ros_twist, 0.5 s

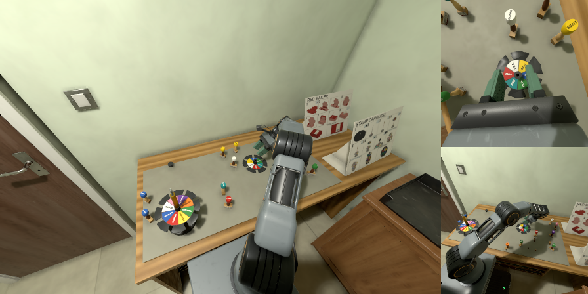R 505 -279 115, 10 63 -77, 99 -15 0, 40. Base. Camera 18 136 674, 70 -27 -66, -37 -93 0

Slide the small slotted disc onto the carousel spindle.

twist: {linear: {x: 0.001, y: 0.013, z: -0.093}, angular: {x: -0.01, y: -0.02, z: 0.00}}
gripper: {position: 0.040}
cmd_vel: {linear: {x: 0.000, y: 0.000}, angular: {z: 0.000}}
